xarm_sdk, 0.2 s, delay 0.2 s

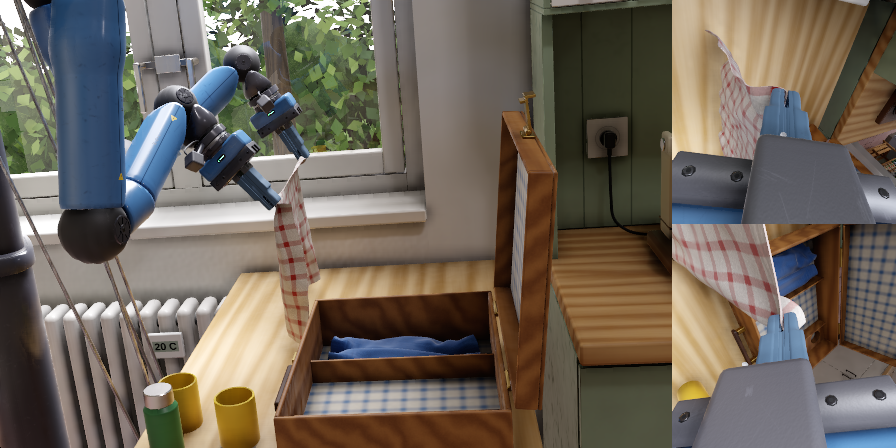R 326 -165 289, 52 -40 -75, 64 -40 66, 3. L 515 132 291, 40 -25 -88, 75 -47 47, 2. Base. Camera -165 -1516 659, 39 87 -28, 90 -43 -10
right.set_servo_cartesian([325.7, -165.1, 289.1, 139.0, 2.7, 55.4])
right.set_gripper_position(23)
left.set_servo_cartesian([514.9, 132.0, 291.1, 152.2, 0.1, 58.1])
left.set_gripper_position(19)
base.move(0.0, 0.0, 0.0)

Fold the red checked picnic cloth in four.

right.set_servo_cartesian([315.5, -159.5, 265.8, 144.6, 1.3, 56.5])
right.set_gripper_position(41)
left.set_servo_cartesian([502.8, 136.1, 267.1, 155.4, -0.1, 58.1])
left.set_gripper_position(0)
